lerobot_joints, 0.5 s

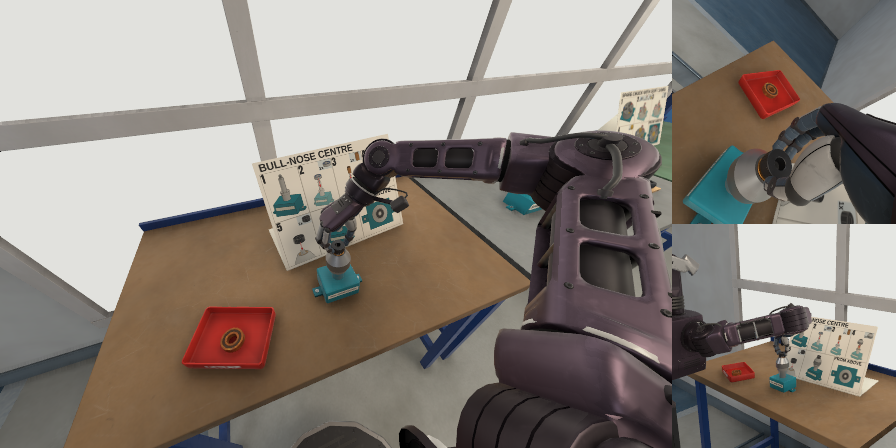R joints 118 56 -121 105 134 -57 -59, 439 -155 162, 0 -2 -100, -1 100 -2, 24, tips 11 21 104, 20 57 105, 5 58 105, -9 34 52, -18 34 47. Torso joints 619. Base. Camera 129 -33 527, 69 -26 -67, -36 -93 0
{"j1.pos": 117.9, "j2.pos": 56.1, "j3.pos": -121.5, "j4.pos": 105.3, "j5.pos": 133.8, "j6.pos": -56.7, "j7.pos": -59.2, "grip.pos": 30, "thumb_x.pos": 11.0, "thumb_y.pos": 21.1, "thumb_z.pos": 104.1, "index_x.pos": 20.0, "index_y.pos": 57.5, "index_z.pos": 105.1, "middle_x.pos": 4.8, "middle_y.pos": 57.6, "middle_z.pos": 105.2, "ring_x.pos": -8.5, "ring_y.pos": 33.8, "ring_z.pos": 52.2, "little_x.pos": -17.6, "little_y.pos": 33.7, "little_z.pos": 47.4, "t1.pos": 619.2, "forward.pos": 0.0, "left.pos": 0.0, "turn_left.pos": 0.0}

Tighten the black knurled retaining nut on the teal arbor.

{"j1.pos": 130.1, "j2.pos": 60.7, "j3.pos": -131.6, "j4.pos": 127.5, "j5.pos": 82.9, "j6.pos": -41.8, "j7.pos": 31.1, "grip.pos": 11, "thumb_x.pos": 14.5, "thumb_y.pos": 33.5, "thumb_z.pos": 101.0, "index_x.pos": 19.0, "index_y.pos": 51.4, "index_z.pos": 103.5, "middle_x.pos": 4.8, "middle_y.pos": 50.3, "middle_z.pos": 102.5, "ring_x.pos": -8.4, "ring_y.pos": 33.8, "ring_z.pos": 48.7, "little_x.pos": -17.9, "little_y.pos": 33.7, "little_z.pos": 44.0, "t1.pos": 618.2, "forward.pos": 0.0, "left.pos": 0.1, "turn_left.pos": 0.0}
